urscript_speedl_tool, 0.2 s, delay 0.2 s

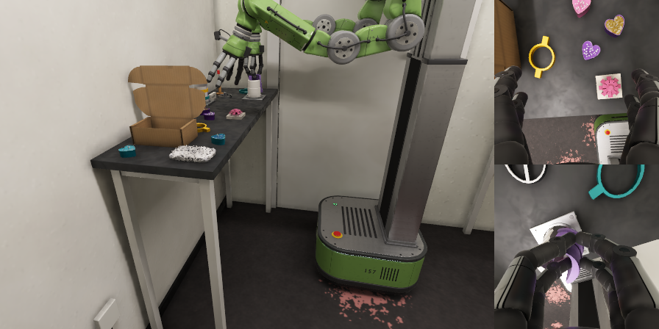R 25 209 1443, -3 100 1, 55 1 83, 0, tips 18 -7 146, 18 6 146, -18 10 147, -18 -12 147. L -85 165 1030, -42 91 5, 36 11 92, 126, tips 18 74 147, 18 -74 147, -18 -74 147, -18 74 147. Base. Camera 1115, -1 43 90, 100 3 0

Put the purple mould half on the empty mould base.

speedl(in_tool([-0.011, -0.018, 0.025, 0.11, 0.01, 0.15]), a=5) # right
rq_move(255) # right
set_thumb([0.000, 0.000, 0.000]) # right
set_index([0.000, 0.000, 0.000]) # right
set_middle([0.000, 0.000, 0.000]) # right
set_ring([0.000, 0.000, 0.000]) # right
speedl(in_tool([0.000, 0.000, 0.000, 0.00, 0.00, 0.00]), a=5) # left
rq_move(0) # left
set_thumb([0.000, 0.000, 0.000]) # left
set_index([0.000, 0.000, 0.000]) # left
set_middle([0.000, 0.000, 0.000]) # left
set_ring([0.000, 0.000, 0.000]) # left
set_base([0.000, 0.000, 0.00])
